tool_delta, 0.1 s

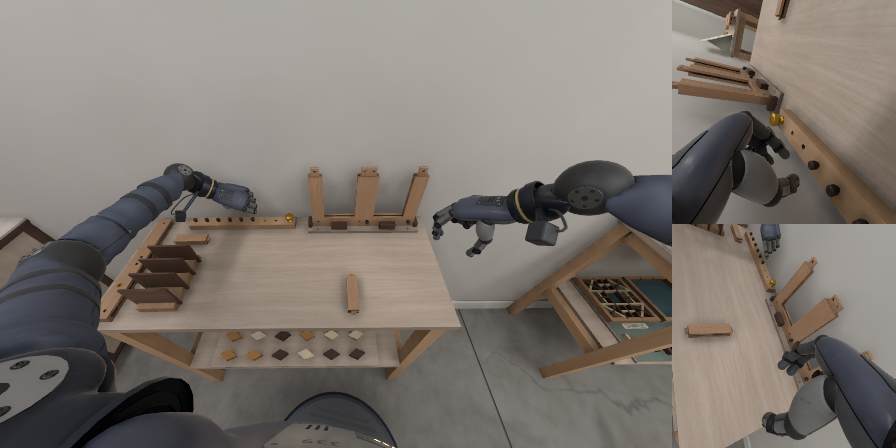R 257 385 305, 0 100 0, -71 0 70, 56, tips 15 11 125, 23 82 126, 6 82 125, -10 40 66, -22 39 59. L -299 537 562, 11 87 49, -97 -2 25, 10, tips 15 -29 124, 15 -65 126, 6 -43 74, -9 -40 66, -21 -39 59. Base. Head 12 47. Camera 617, 0 73 68, 100 0 0

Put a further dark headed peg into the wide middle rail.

R500500500500500500501t500500500i500500500m500500500r500500500l500500499 L500501501500500498499t500500500i500500500m500500500r500500500l500500499 B500500500 E501500
